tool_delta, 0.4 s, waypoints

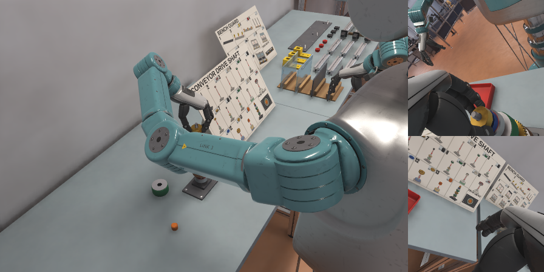R 430 631 984, 0 100 0, -54 0 84, 96, tips 15 -12 123, 21 106 124, 4 106 125. L -60 604 822, 0 100 0, -99 0 -11, 26, tips 16 -26 125, 24 -67 125, 6 -67 126. Base. Camera 844, -4 61 79, 100 6 0

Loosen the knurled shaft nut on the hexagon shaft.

R500500500 L500500499500500484483t507450471i496526489m499527485
